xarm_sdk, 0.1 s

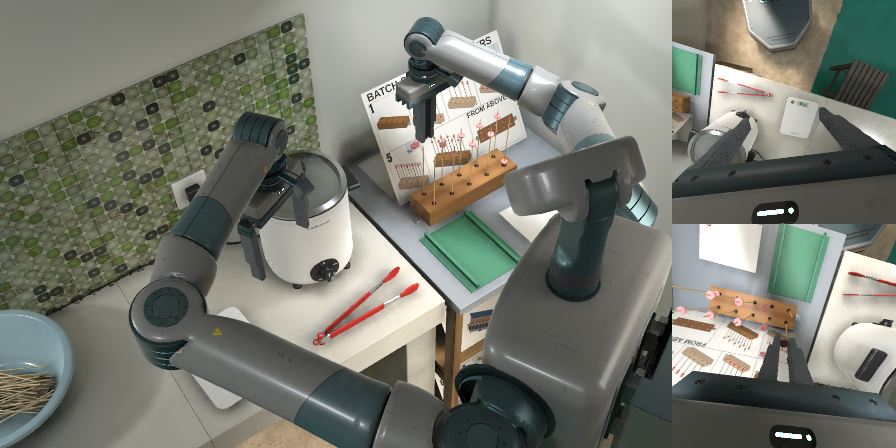R 582 -592 237, -1 1 -100, 35 94 1, 15. L 578 -37 410, 0 0 -100, 0 100 0, 128. Base. Camera -92 690 1518, 41 -54 -74, -85 -53 -8
right.set_servo_cartesian([582.0, -591.8, 237.5, 179.5, -1.0, 159.4])
right.set_gripper_position(96)
left.set_servo_cartesian([578.2, -37.0, 410.1, 179.9, -0.1, -180.0])
left.set_gripper_position(850)
base.move(0.0, 0.0, 0.0)

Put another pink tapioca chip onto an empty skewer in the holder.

right.set_servo_cartesian([592.4, -588.9, 231.0, 179.9, -0.1, 158.9])
right.set_gripper_position(67)
left.set_servo_cartesian([577.1, -37.6, 410.8, 179.9, -0.1, -180.0])
base.move(-0.1, 0.0, 0.0)
